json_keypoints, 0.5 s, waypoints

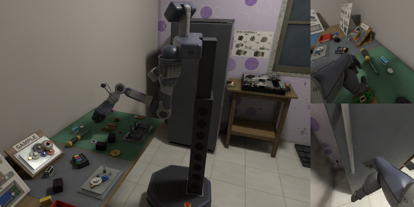R 180 -765 136, 40 -36 -84, -67 -75 0, 96, tips 15 -12 123, 21 106 124, 4 106 125, -13 107 122, -28 104 102. L 518 249 100, 45 -13 -88, -24 -97 2, 13, tips 17 -27 107, 17 -67 108, 7 -43 74, -10 -40 66, -21 -39 60. Base. Camera -71 1358 733, 18 -90 -40, -98 -20 1
{"right": {"points": [132.4, -722.3, 237.4, 219.0, -721.9, 136.1, 141.6, -808.3, 136.0], "thumb": [14.9, -12.1, 123.1], "index": [21.1, 105.7, 124.2], "middle": [4.0, 106.3, 125.3], "ring": [-12.5, 106.7, 121.6], "little": [-28.1, 104.4, 102.2]}, "left": {"points": [464.1, 264.5, 205.7, 514.1, 233.0, 99.9, 522.2, 265.3, 99.4], "thumb": [17.0, -26.8, 106.6], "index": [17.2, -67.1, 107.6], "middle": [6.6, -43.3, 74.3], "ring": [-10.0, -40.1, 66.0], "little": [-21.0, -38.7, 59.7]}, "base": [0.0, 0.0, 0.000]}

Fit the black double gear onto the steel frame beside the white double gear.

{"right": {"points": [132.2, -722.6, 237.2, 218.8, -722.0, 135.8, 141.6, -808.6, 135.8], "thumb": [14.9, -12.0, 123.1]}, "left": {"points": [513.5, 171.4, 191.8, 557.1, 127.4, 87.7, 573.5, 156.6, 87.6], "thumb": [17.0, -26.9, 106.6], "index": [17.0, -67.0, 107.5], "middle": [6.6, -43.3, 74.5], "ring": [-10.2, -39.9, 65.1], "little": [-20.6, -38.6, 59.8]}, "base": [0.1, 0.2, -0.001]}
